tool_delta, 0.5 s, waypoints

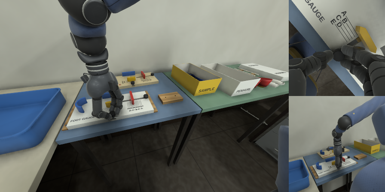R -139 291 283, 0 100 0, 41 0 91, 14, tips 0 -18 176, 15 18 177, -15 18 178. Base. Camera 335, 0 59 81, 100 0 0

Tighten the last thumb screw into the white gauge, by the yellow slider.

R503503500500500613486t500517493i500488496m500487495 B500500500
